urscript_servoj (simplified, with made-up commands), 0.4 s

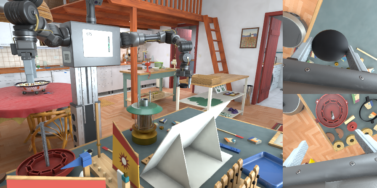R joints 134 54 -138 102 -74 22 -123, 480 -449 400, 0 0 -100, 96 -29 0, 110. L joints 107 63 -126 99 -69 4 47, 462 523 231, 0 0 -100, 97 23 0, 75. Torso joints 901. Base. Camera 1194 -588 490, -71 66 -24, 68 73 0
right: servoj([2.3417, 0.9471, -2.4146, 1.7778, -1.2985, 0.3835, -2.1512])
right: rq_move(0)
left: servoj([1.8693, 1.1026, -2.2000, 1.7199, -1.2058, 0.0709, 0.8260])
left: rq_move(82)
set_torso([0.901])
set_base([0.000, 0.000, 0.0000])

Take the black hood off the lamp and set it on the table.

right: servoj([2.3414, 0.9469, -2.4150, 1.7765, -1.2986, 0.3835, -2.1523])
left: servoj([1.5937, 1.1582, -2.1219, 1.4625, -1.0506, 0.0467, 0.5562])
left: rq_move(105)
set_base([0.000, 0.000, 0.0001])
